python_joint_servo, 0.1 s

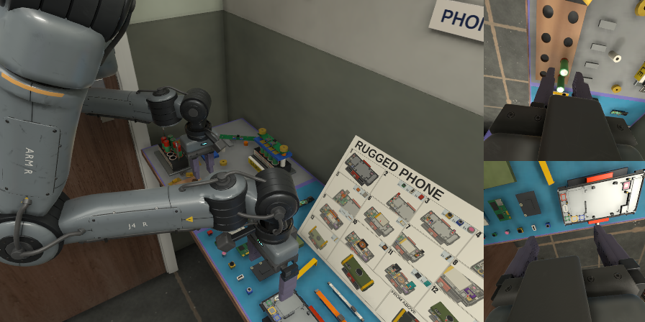R joints -29 -9 17 124 7 -94 -26, 240 -330 926, 0 0 -100, 0 -100 0, 94. L joints -10 11 -42 110 9 -96 124, 275 52 908, 0 1 -100, 100 0 0, 32. Torso joints 607. Base. Camera 0 -640 1497, 40 69 -60, 86 -51 -2
right.servo_j([-0.512, -0.163, 0.298, 2.170, 0.124, -1.636, -0.462])
right.gripper.move(0.094)
left.servo_j([-0.180, 0.191, -0.732, 1.925, 0.153, -1.669, 2.169])
left.gripper.move(0.032)
torso.move(0.607)
base.move(0.000, 0.000, 0.000)

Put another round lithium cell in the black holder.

right.servo_j([-0.511, -0.164, 0.299, 2.170, 0.123, -1.636, -0.463])
left.servo_j([-0.169, 0.175, -0.745, 1.890, 0.156, -1.647, 2.175])
